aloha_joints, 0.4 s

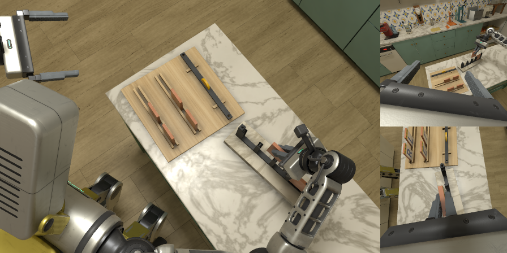R joints 62 62 -38 74 -79 100 -67, 488 -379 197, 12 53 -84, 97 -22 0, 9. L joints 104 54 -36 128 -86 85 25, 345 124 504, 72 -57 -40, -69 -66 -29, 110. Torso joints 383. Base. Camera 168 -296 1117, 26 17 -95, 54 -84 -1
[1.807, 0.946, -0.622, 2.240, -1.503, 1.480, 0.444, 1.00, 1.076, 1.082, -0.670, 1.284, -1.376, 1.738, -1.163, 0.08, 0.383, 0.000, 0.000, 0.000]

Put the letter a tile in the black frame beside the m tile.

[1.807, 0.946, -0.622, 2.240, -1.503, 1.480, 0.444, 1.00, 1.080, 1.079, -0.684, 1.116, -1.411, 1.761, -1.345, 0.00, 0.383, 0.000, 0.000, 0.000]
